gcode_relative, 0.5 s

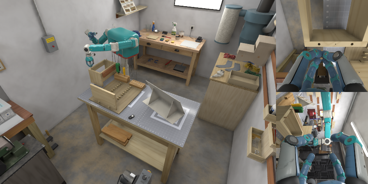R 303 -228 1383, 15 99 -1, 72 -10 69, 55, tips 0 -35 123, 34 0 123, 0 34 123, -34 0 123. L 573 124 1210, 0 -1 -100, -88 47 0, 2, tips 0 6 123, 7 0 122, 0 -9 123, -8 0 122. Base. Camera 1233 1665 2123, -52 -57 -63, -74 67 0

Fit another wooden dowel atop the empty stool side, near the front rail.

T1 G91 G1 X0.3 Y0.2 Z-0.4 A0.0 B0.0 C0.0 S55.5
T2 G91 G1 X-1.4 Y0.6 Z0.1 A0.0 B0.0 C0.0 S0.0
T2 M100 (index) 0.0 -1.0 0.0
T2 M100 (ring) 0.0 -1.0 0.0
M100 (base) -0.7 0.3 -0.3
